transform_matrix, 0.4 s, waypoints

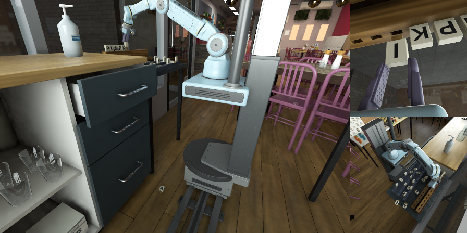R 799 -108 973, 37 1 -93, 0 100 0, 31. Base. Camera -127 988 982, 37 -83 -42, -91 -42 3
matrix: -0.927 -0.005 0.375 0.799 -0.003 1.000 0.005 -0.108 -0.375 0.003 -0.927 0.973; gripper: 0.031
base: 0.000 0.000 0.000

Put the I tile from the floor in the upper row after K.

matrix: -0.927 -0.001 0.374 0.799 0.001 1.000 0.005 -0.108 -0.374 0.005 -0.927 0.969; gripper: 0.021
